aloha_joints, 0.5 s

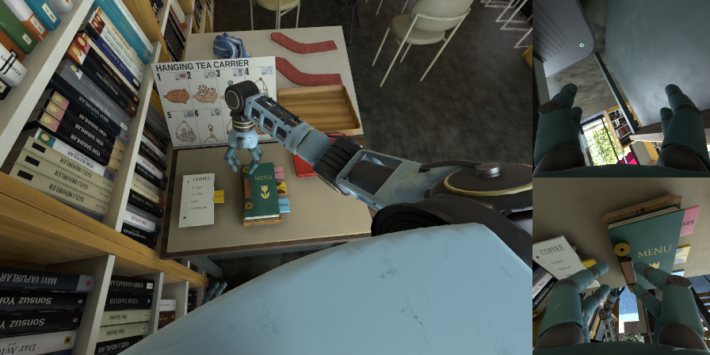R joints 39 12 -30 61 44 -104 148, 492 -147 921, -28 20 -94, -58 -81 0, 32, tips 19 -24 131, 19 24 131, -19 24 131, -19 -24 131. L joints -21 -1 4 52 -103 49 -86, 184 86 649, 24 -71 -66, 88 -12 46, 112, tips 19 66 131, 19 -66 131, -19 -66 131, -19 66 131. Torso joints 847. Base. Head -27 60. Camera 112 -30 1530, 44 -23 -87, -46 -89 0
[-0.370, -0.021, 0.068, 0.911, -1.799, 0.848, -1.499, 1.00, 0.019, 0.066, 0.131, 0.019, -0.066, 0.131, -0.019, -0.066, 0.131, -0.019, 0.066, 0.131, 0.685, 0.211, -0.532, 1.070, 0.768, -1.809, 2.575, 0.29, 0.019, -0.024, 0.131, 0.019, 0.024, 0.131, -0.019, 0.024, 0.131, -0.019, -0.024, 0.131, 0.847, 0.000, 0.000, 0.000, -0.475, 1.051]

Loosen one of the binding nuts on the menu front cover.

[-0.371, -0.021, 0.068, 0.911, -1.799, 0.848, -1.500, 1.00, 0.019, 0.066, 0.131, 0.019, -0.066, 0.131, -0.019, -0.066, 0.131, -0.019, 0.066, 0.131, 0.687, 0.178, -0.548, 0.922, 0.741, -1.696, 2.505, 0.27, 0.019, -0.024, 0.132, 0.019, 0.023, 0.131, -0.019, 0.023, 0.131, -0.019, -0.023, 0.131, 0.847, 0.000, 0.000, 0.000, -0.474, 1.049]
